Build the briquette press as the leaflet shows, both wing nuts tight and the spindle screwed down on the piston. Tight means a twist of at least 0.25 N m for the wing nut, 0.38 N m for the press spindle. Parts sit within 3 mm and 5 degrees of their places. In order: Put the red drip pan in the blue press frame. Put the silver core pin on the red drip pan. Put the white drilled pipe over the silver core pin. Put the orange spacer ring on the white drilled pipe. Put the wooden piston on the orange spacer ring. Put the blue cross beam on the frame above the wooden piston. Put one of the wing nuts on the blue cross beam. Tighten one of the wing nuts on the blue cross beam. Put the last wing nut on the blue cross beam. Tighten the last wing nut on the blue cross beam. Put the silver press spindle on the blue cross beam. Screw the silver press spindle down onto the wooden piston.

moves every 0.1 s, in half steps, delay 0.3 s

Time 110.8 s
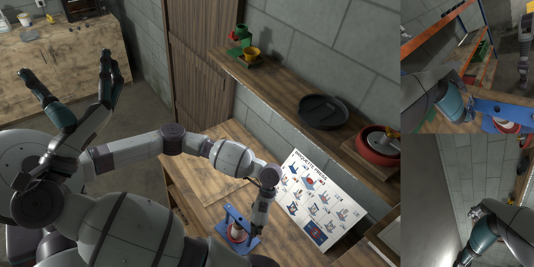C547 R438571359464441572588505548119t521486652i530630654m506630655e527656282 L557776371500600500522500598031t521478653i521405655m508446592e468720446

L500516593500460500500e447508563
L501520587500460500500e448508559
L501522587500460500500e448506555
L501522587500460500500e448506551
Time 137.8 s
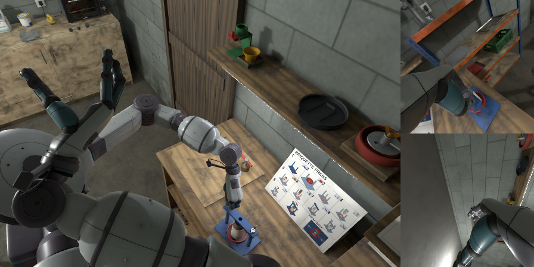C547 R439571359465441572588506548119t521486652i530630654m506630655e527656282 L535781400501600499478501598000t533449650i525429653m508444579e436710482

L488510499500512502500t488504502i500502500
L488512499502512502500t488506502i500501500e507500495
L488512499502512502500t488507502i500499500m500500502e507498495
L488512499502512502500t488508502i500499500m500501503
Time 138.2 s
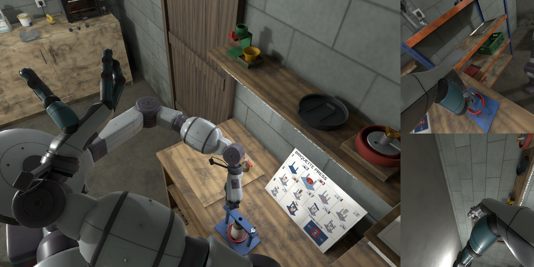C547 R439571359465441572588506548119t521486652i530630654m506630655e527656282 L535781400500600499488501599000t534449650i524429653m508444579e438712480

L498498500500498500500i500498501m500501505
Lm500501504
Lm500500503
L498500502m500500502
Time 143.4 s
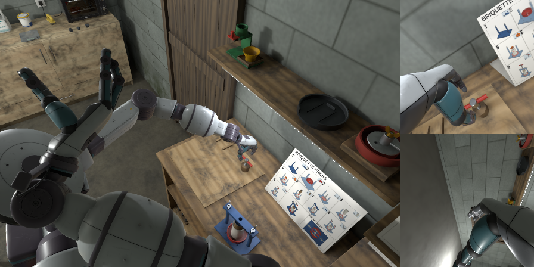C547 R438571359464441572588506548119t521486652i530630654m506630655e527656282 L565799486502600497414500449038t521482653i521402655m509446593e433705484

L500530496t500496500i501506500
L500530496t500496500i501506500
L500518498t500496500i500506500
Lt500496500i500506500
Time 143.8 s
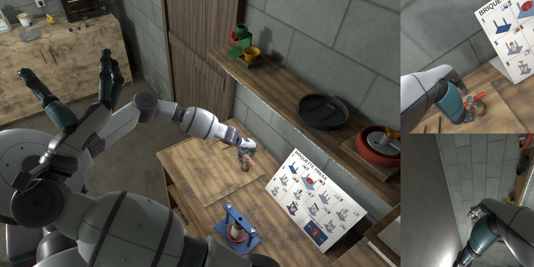C547 R438571359464441572588506548119t521486652i530630654m506630655e527656282 L565804485502600497414500449030t521477653i522409655m509446593e434708484

Lt500496500i500506500
Lt500495500i501506500
Lt500495500i501506500
Lt500495500i501506500
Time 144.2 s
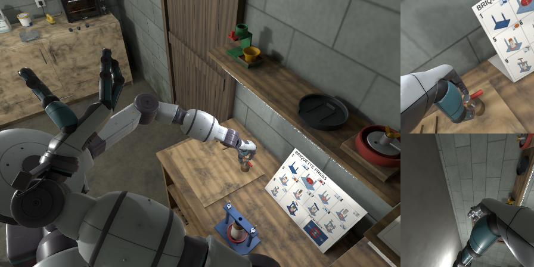C547 R438571359464441572588506548119t521486652i530630654m506630655e527656282 L565807485502600497414500449021t521473653i523416655m509446593e434710483

Lt500495500i501506500
Lt500495500i500501500
Lt500495500
Lt500499500i500504499
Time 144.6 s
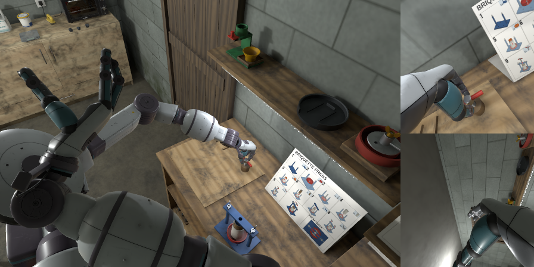C547 R438571359464441572588506548119t521486652i530630654m506630655e527656282 L565807485502600497414500449013t521467653i524422655m509446593e434710483

Lt501494498i502512497m500500498
Lt501488496i503518495m500501496
Lt501482494i503520493
L500500500m500500496
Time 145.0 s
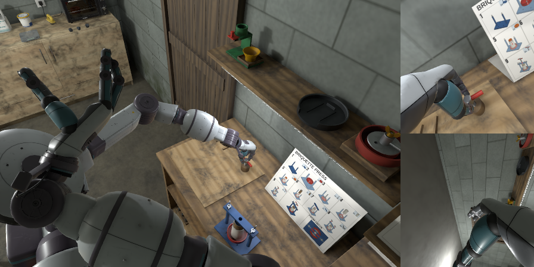C547 R438571359464441572588506548119t521486652i530630654m506630655e527656282 L565807485502600497414500449009t521464654i523422656m509446593e434710483

Lt502483495m500500496
L500490500t501488497i502513496m500500496e500488500
L500470500t501493499i501509498m500500496e496478504
L500442500t501491498m500500496e491464509
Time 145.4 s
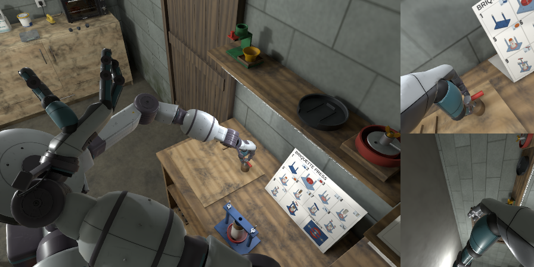C547 R438571359464441572588506548119t521486652i530630654m506630655e527656282 L565808485502600497414500449007t521463653i524425655m509446588e434710483

L500414500t502489498i502512497m500500496e485454512
L498396498500502500500t502487497i502513496m500500497e483446512
L500384500t502485496i502515495m500499497e481442510
L500382500t502483495i503516494e483442508
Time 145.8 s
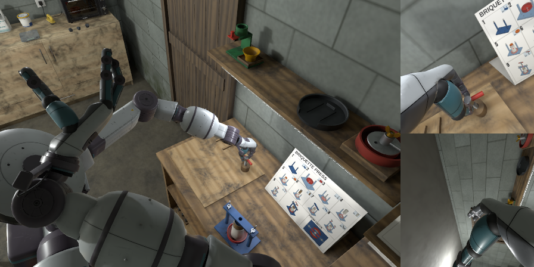C547 R438571359464441572588506548119t521486652i530630654m506630655e527656282 L565803485502600497414501449008t521464653i524425655m509446583e433706484

L500386500t502482495i503518494m500499499e487446507
L500386500e487446505
L502380502e488444503
L498380496500498500500e488444499
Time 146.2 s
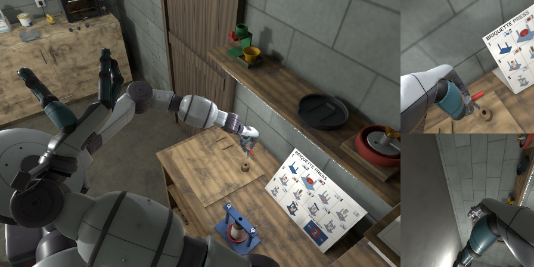C547 R438571359464441572588505548119t521486652i530630654m506630655e527656282 L565778485503600498413501450008t521464653i524426655m509445579e430695486

L496386485e490448497
L490394465500494500500e490446495
L480414438500488502500e493448493
L471444414500482502500e497454492
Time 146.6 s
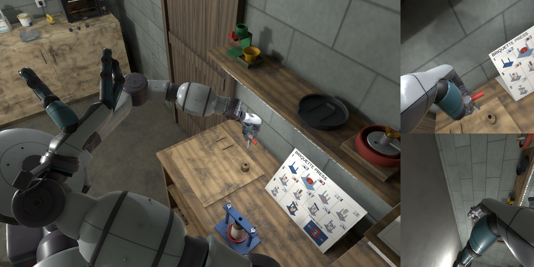C547 R438571359464441572588506548119t521486652i530630654m506630655e527656282 L565755485503600497414501449008t521464653i524425655m509445579e427685487

L466468400500480502500e503460488
L463490392500478502500e512468485
L463504390500478502500e520476482
L463514390500478500500e526482479
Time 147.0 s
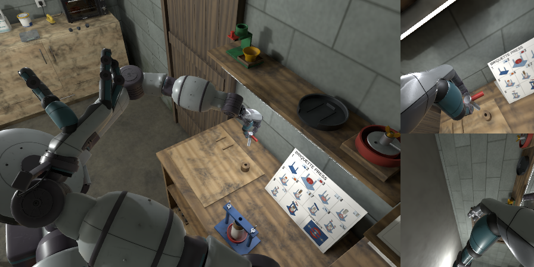C547 R438571359464441572588506548119t521486652i530630654m506630655e527656282 L560740472503600497419501442008t521464653i524425655m509445579e425675486

L465516392500478500500e533484473
L465516390500478502500e540482468
L468520388500478502500e548488463
L476524387500480502500e559494456
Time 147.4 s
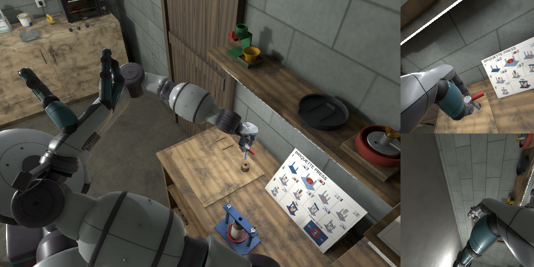C547 R438571359464441572588505548119t521486652i530630654m506630655e527656282 L553741450504600498429501430008t521464653i524425655m509445579e428670483

L486526388500480502500e568496445
L492530389500480502500e575502438
L494532387500480502500e576506432
L492534387500480502500e576512430
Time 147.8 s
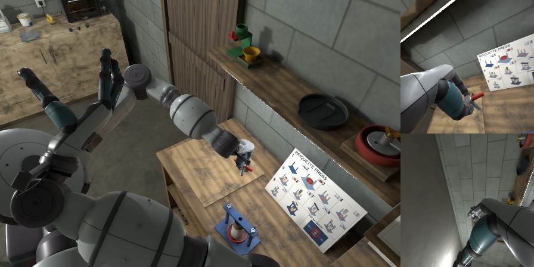C547 R438571359464441572588505548119t521486652i530630654m506630655e527656282 L548745428504600498440501420008t521464653i524425655m509445579e436667476

L490534388500480500500e572512427
L485536394500482500500e568518429
L486534400500488500500t504482495e559518432
L490536423500492502500e546520447
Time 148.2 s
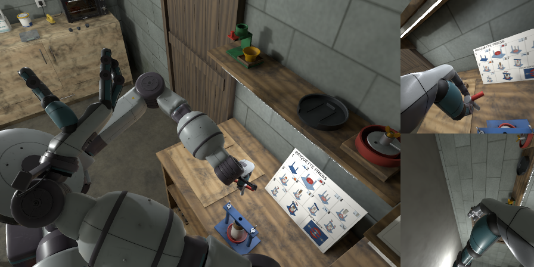C547 R438571359464441572588505548119t521486652i530630654m506630655e527656282 L546751405504600498452501412008t521464653i524425655m509445579e451668464

L493540455
L498532484
L498516498
L500504502
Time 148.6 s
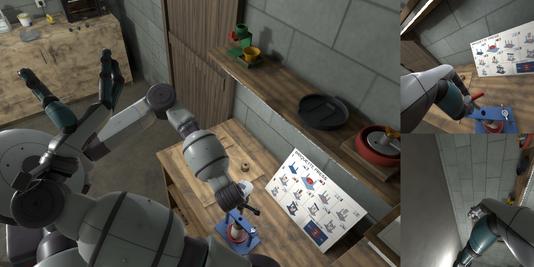C547 R438571359464441572588505548119t521486652i530630654m506630655e527656282 L544759387504600499459501409008t522464653i524425655m509445579e463672451

hold
hold
hold
hold
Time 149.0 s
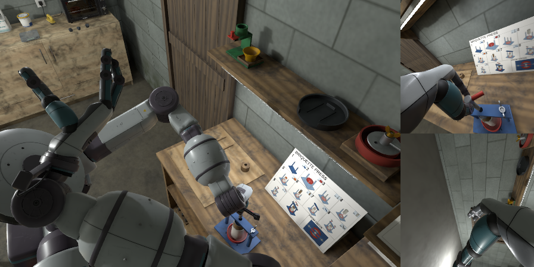C547 R438571359464441572588506548119t521486652i530630654m506630655e527656282 L544762386504600499459500409008t522464653i524425655m509445579e465674449

L500500500
L500504500498500500500
L500508498
L500510498496500500500
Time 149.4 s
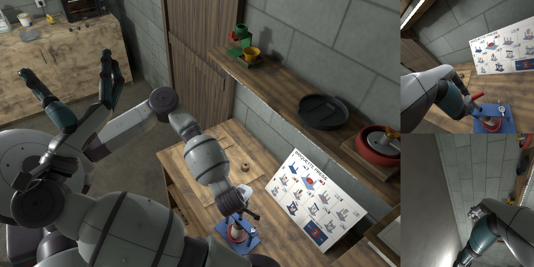C547 R438571359464441572588506548119t521486652i530630654m506630655e527656282 L544763386504600499459500409008t522464653i524425655m509445579e465674449

L500510498
L500510500498500500500
L500508500500502500500
L500504500500516500500
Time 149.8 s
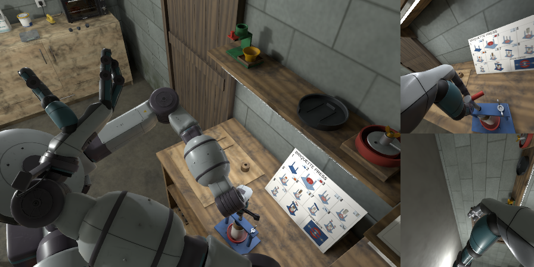C547 R438571359464441572588506548119t521486652i530630654m506630655e527656282 L544764385504600497459499409008t522464653i524425655m509445579e465676449

L500500500500530500500e482492520
L500502500498538500500
L502500498498540500500
L502502498498542500500t499483495e477494532
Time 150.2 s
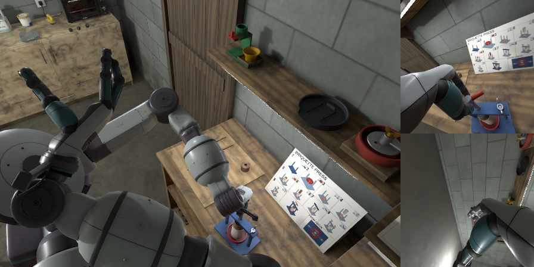C547 R438571359464441572588506548119t521486652i530630654m506630655e527656282 L544766386503600496453498412008t522463653i524425655m509445579e464677450

L502500498498538500500
L500500498498526500500
hold
hold
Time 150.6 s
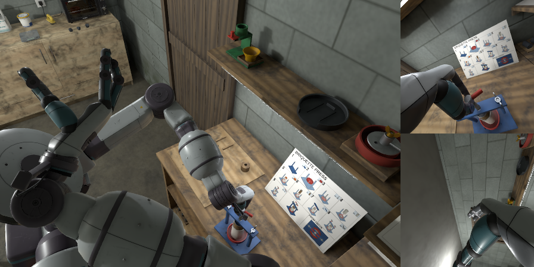C547 R438571359464441572588506548119t521486652i530630654m506630655e527656282 L544766386502600496431498428008t524463653i524425656m509445579e460676456

hold
L500498498500500500500
hold
hold
hold
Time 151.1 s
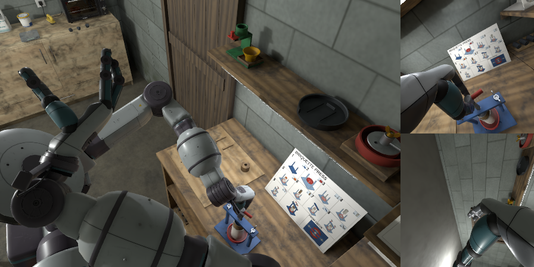C547 R438571359464441572588506548119t521486652i530630654m506630655e527656282 L544766386502600495425498434008t523463653i524425656m509445579e458675459

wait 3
Lt498483495i503519493
L500500500t498488497i502514496
Lt500497499i501504499
Lt501500500i500499500
Lt500501500
hold
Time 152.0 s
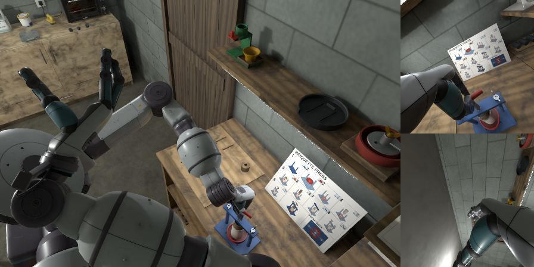C547 R438571359464441572588506548119t521486652i530630654m506630655e527656282 L544766386502600495425498434009t523464653i524424656m509445579e458675459

Lt500501500i500500499
Lt500503500i499497500
Lt500507499i499491499m500502504
Lt499510500i499488499m500500505
Lt499511500i499489499m500500505
Lt499510500i499490500m500500508
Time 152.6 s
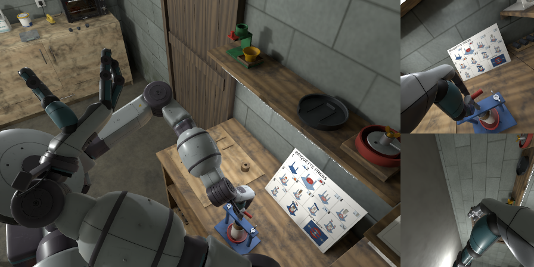C547 R438571359464441572588506548119t521486652i530630654m506630655e527656282 L544766386502600495425498434014t523467653i523421655m509445579e458675459

Lt499510500i499491500m500500507
Lt499511500i499490500m500500506
Lt500511500i500490500m500500503
Lt500511500i500490500m500500502
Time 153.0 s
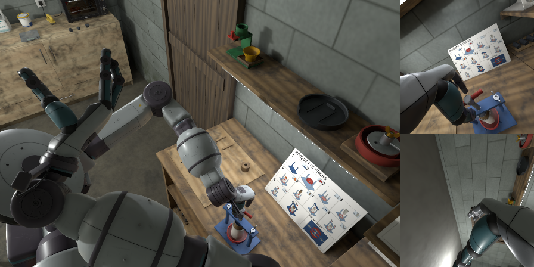C547 R438571359464441572588506548119t521486652i530630654m506630655e527656282 L544766386502600495425498434033t522479653i522406655m509446588e458675459

Lt500509500i500491500
Lt500505500
Lt500501500
Lt500499500
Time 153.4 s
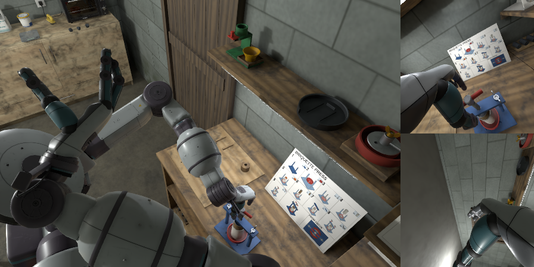C547 R438571359464441572588506548119t521486652i530630654m506630655e527656282 L544766386502600495425498434053t522493653i521394655m509446592e458675459

L500500498
Lt500499500
hold
L496498502
L484498514
L469500527
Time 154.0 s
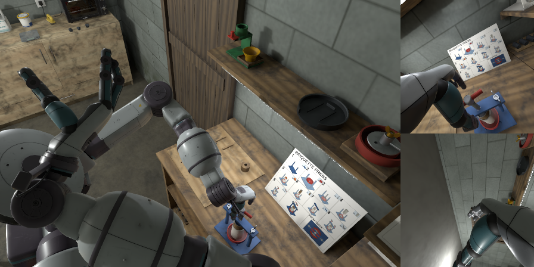C547 R438571359464441572588506548119t521486652i530630654m506630655e527656282 L544766386502600495425498434057t521495653i521390655m509446593e458675459

L449502541e462492540
L433500541
L423498522502500500500
L422500496504500502500e480488516
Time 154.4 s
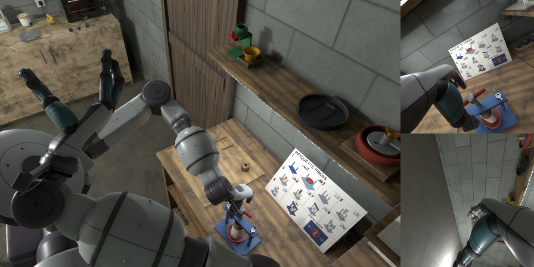C547 R438571359464441572588506548119t521486652i530630654m506630655e527656282 L542766388502600495425498434057t521495653i521390655m509446593e455675462

L429502464506500503500e507486489
L448500442e525486469
L478502425506500505500
L508500424
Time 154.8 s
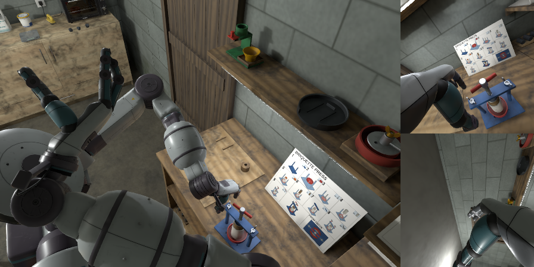C547 R438571360464441572588505548119t521486652i530630654m506630655e527656282 L527766393502600496425499434057t521495653i521389655m509446593e448673469

L528504441504500502500
L532500465
L522498498
L509498525500498500500e491496511
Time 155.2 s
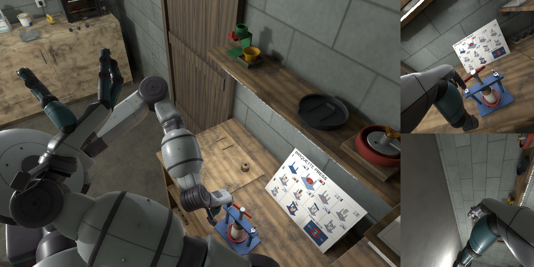C547 R438571359464441572588505548119t521486652i530630654m506630655e527656282 L521766380501600499425500434057t521495653i521389654m509446593e455672460

L518500542e484496520
L540500542500496500500e488500515
L567502529e504508496
L582502505500496500500i500495500e523510474
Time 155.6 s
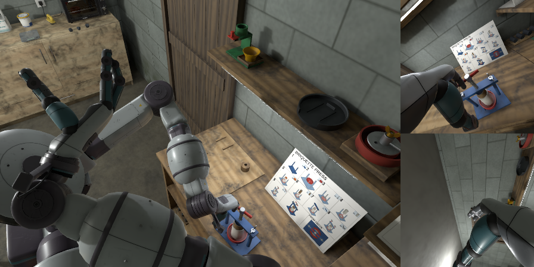C547 R438571359464441572588506548119t521486652i530630654m506630655e527656282 L526766378500600500426500433057t521495653i521389655m509446593e458672457

L576504468500496500500e541512452
L553502437500496498500i501494499e549510437
L513502419500496498500e543506438
L474500421500496498500e529500451
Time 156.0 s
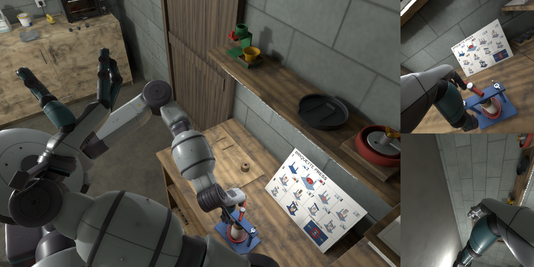C547 R437571359464441572588505548119t521486652i530630654m506630655e527656282 L534766384500600500427500432055t521495653i521393655m509446593e459673456

L437500447i501503501e510496479
L421500484500498498500i501506501e493492509
L425502526500496500500i500508501e476492540
L448502559i499509501e464494555
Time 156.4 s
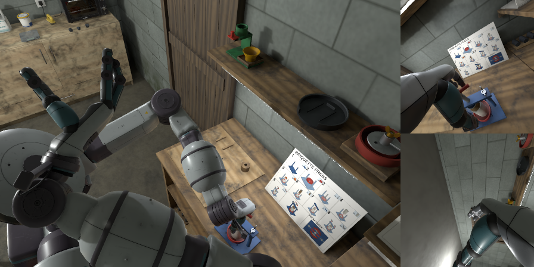C547 R439571359464441572588506548119t521486652i530630654m506630655e527656282 L543767372500600500430500429060t521495653i521384653m509446593e467675445

L488502579500494502500i498506501e460498556
L526502577500494502500e470502541
L563502551500494502500i498498500e493506511
L579504514500494500500i498494499e518512480
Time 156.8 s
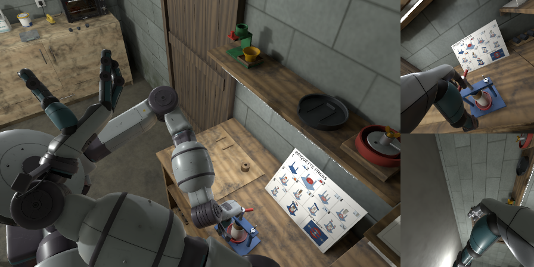C547 R438571358464441572588505548119t521486652i530630654m506630655e527656282 L528767372501600500431501428056t521495653i523391655m509446593e464673450

L577502472500494500500i499492499e540512450
L557502440500496500500i500492499e547512435
L519502420500496498500i501495500e543508434
L478500421i502499500e532502447
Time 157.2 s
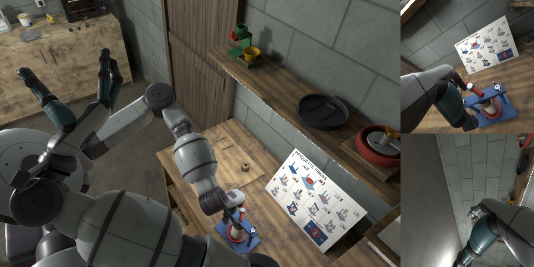C547 R437571359464441572588506548119t521486652i530630654m506630655e527656282 L535767383500600500433500425053t521495653i521396655m509446593e461674454

L441498446500498498500i503502501e513496475
L422500480500496500500i502505501e495494506
L425500524500496500500i501508501
L446502557500496500500i499509501
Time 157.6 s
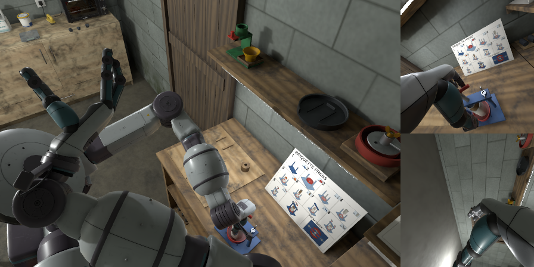C547 R439571359464441572588506548119t521486652i530630654m506630655e527656282 L544768372500600500437500423059t521495653i519384654m509446593e469676443

L484502577500494502500i498506500
L524502577500494502500e472498541
L561504555500494502500i498497499e493502511
L580504521502494500500i498494500e514508481
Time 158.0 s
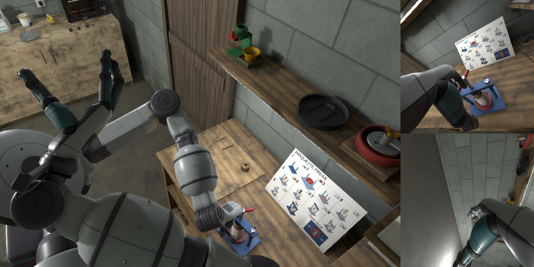C547 R438571358464441572588505548119t521486652i530630654m506630655e527656282 L529768371501600500438501422056t521495653i524391655m509446593e466675448

L579504474502494500500i499492500e535514451
L560502442i500493500e543510434
L520502422500496500500i501495499e541508436
L480502421i502499500e530504449
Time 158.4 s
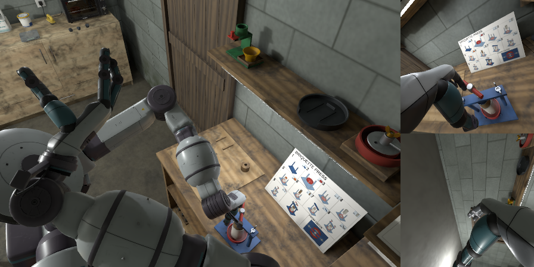C547 R437571360464441572588506548119t521486652i530630654m506630655e527656282 L538768382500600500441500419054t521495653i521395655m509446593e464676451

L444500444500498498500e512498477
L422500476500498498500i502506501e495494506
L423500520500496500500i501508501e480494536
L442500554500494500500i499509501e468492553
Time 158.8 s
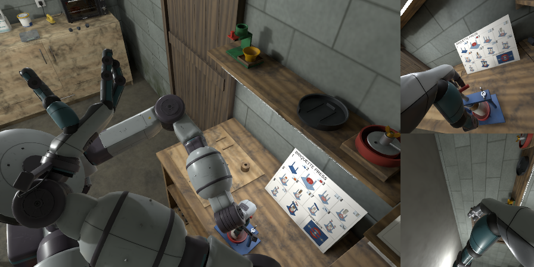C547 R439571359465441572588506548119t521486652i530630654m506630655e527656282 L544769370499600500444500417060t521495653i520383653m509446593e471677440

L480502576500494502500i498505500e464494557
L520502579500494502500e471498545
L558502556500494502500i498498500e490504517
L580504525500494502500i498494500e514512485
